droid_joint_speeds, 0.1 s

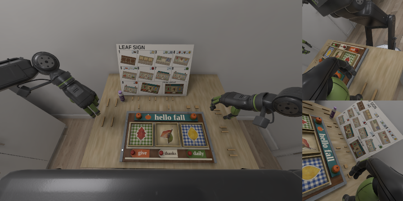R joints 48 98 -65 133 84 -37 -3, 335 -308 951, 0 0 -100, 78 62 0, 45, tips 15 17 124, 23 77 125, 6 77 126, -10 40 66, -21 39 60. L joints 94 70 -104 109 125 -78 -91, 336 268 963, 1 1 -100, 54 84 2, 45, tips 15 -17 124, 24 -77 125, 6 -77 125, -10 -41 66, -22 -39 59. Torso joints 448. Base. Head 0 56. Camera 92 0 1405, 56 0 -83, 0 -100 0

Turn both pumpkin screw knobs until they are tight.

[0.11, 0.06, 0.06, -0.30, 1.17, -0.31, -1.60, 0.53, 0.000, 0.000, 0.000, 0.000, 0.000, 0.000, 0.000, 0.000, 0.000, 0.000, 0.000, 0.000, 0.000, 0.000, 0.000, 0.07, 0.49, 0.09, 0.09, -0.01, 0.05, 0.34, 0.53, 0.000, 0.000, 0.000, 0.000, 0.000, 0.000, 0.000, 0.000, 0.000, 0.000, 0.000, 0.000, 0.000, 0.000, 0.000, 0.000, 0.000, 0.000, 0.00, 0.00, 0.00]
